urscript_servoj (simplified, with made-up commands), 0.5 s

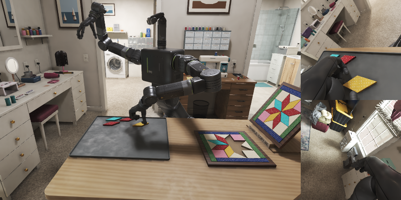R joints 133 69 -68 97 95 -115 29, 343 -394 474, 0 0 -100, 100 0 0, 96, tips 15 -12 123, 21 106 124, 4 106 125, -13 107 122, -28 104 102. L joints 85 56 -99 104 114 -53 -59, 403 172 25, 0 0 -100, 7 100 0, 26, tips 16 -19 106, 16 -76 108, 6 -43 74, -10 -40 66, -21 -39 60. Torso joints 293. Base. Camera 1059 851 514, -69 -63 -35, -67 74 1
right: servoj([2.3273, 1.2072, -1.1924, 1.6872, 1.6549, -2.0091, 0.5042])
right: rq_move(0)
right: set_thumb([0.015, -0.012, 0.123])
right: set_index([0.021, 0.106, 0.124])
right: set_middle([0.004, 0.106, 0.125])
right: set_ring([-0.013, 0.107, 0.122])
right: set_little([-0.028, 0.104, 0.102])
left: servoj([1.4839, 0.9837, -1.7308, 1.8195, 1.9959, -0.9205, -1.0326])
left: rq_move(186)
left: set_thumb([0.016, -0.019, 0.106])
left: set_index([0.016, -0.076, 0.108])
left: set_middle([0.006, -0.043, 0.074])
left: set_ring([-0.010, -0.040, 0.066])
left: set_little([-0.021, -0.039, 0.060])
set_torso([0.293])
set_base([0.000, 0.000, 0.0000])

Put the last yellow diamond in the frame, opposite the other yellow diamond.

left: servoj([1.4619, 0.9918, -1.7337, 1.8283, 1.9876, -0.9132, -1.0559])
left: rq_move(185)
left: set_index([0.016, -0.075, 0.108])
left: set_little([-0.021, -0.039, 0.059])
set_base([0.000, 0.000, 0.0001])
